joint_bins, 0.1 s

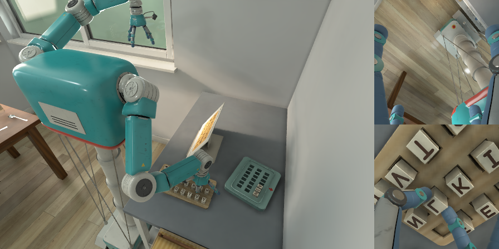R joints -46 17 26 115 35 -81 -28, 40 -505 31, -1 1 -100, 100 0 -1, 21, tips 0 -17 123, 96 0 109, 0 17 123, -94 0 111. L joints 115 24 -68 70 -67 104 -16, 418 -16 567, 0 0 -100, 0 -100 0, 126, tips 0 73 123, 73 0 123, 0 -73 123, -73 0 123. Torso joints 673. Base. Camera -476 -656 894, 70 30 -65, 39 -92 0

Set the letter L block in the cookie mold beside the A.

127 129 129 131 129 126 129 10 128 128 128 127 128 128 128 128 128 128 128 128 128 128 128 128 128 128 128 255 128 128 128 128 128 128 128 128 128 128 128 128 128 128 128 128
